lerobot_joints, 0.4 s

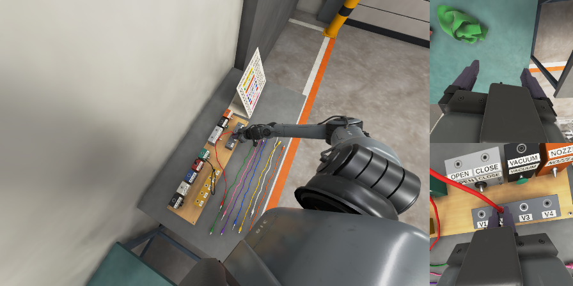R joints -9 58 -36 86 -10 -10 54, 391 -422 82, 55 16 -82, 28 -96 0, 12. L joints -2 3 67 102 13 -104 -79, 167 626 222, 0 0 -100, 0 -100 0, 94. Torso joints 728. Base. Head -45 68. Camera 200 -40 975, 26 -26 -93, -71 -71 0
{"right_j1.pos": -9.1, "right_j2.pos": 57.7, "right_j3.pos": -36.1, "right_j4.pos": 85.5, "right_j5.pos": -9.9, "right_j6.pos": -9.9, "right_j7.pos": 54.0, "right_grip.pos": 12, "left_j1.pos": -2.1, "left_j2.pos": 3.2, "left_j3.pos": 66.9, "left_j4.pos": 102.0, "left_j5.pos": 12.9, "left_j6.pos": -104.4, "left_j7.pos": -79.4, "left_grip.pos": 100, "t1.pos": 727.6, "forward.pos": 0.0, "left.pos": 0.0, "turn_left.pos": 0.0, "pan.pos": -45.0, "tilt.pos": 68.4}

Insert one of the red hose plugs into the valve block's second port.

{"right_j1.pos": -7.9, "right_j2.pos": 55.3, "right_j3.pos": -37.3, "right_j4.pos": 82.4, "right_j5.pos": -10.6, "right_j6.pos": -9.8, "right_j7.pos": 52.5, "right_grip.pos": 0, "left_j1.pos": -2.2, "left_j2.pos": 3.4, "left_j3.pos": 67.0, "left_j4.pos": 102.0, "left_j5.pos": 12.9, "left_j6.pos": -104.6, "left_j7.pos": -79.5, "left_grip.pos": 100, "t1.pos": 726.6, "forward.pos": -0.1, "left.pos": 0.0, "turn_left.pos": 0.0, "pan.pos": -45.0, "tilt.pos": 68.4}
